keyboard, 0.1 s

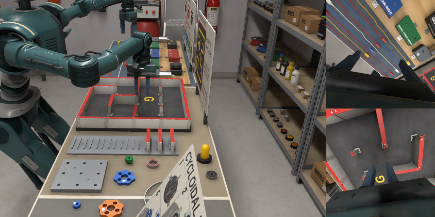R -70 507 1162, 0 100 1, -100 1 -3, 29. L -177 410 1724, 0 100 0, 59 0 -81, 110. Base. Camera 1448, 1 45 90, 100 -3 0

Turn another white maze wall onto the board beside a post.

R> d3 s23
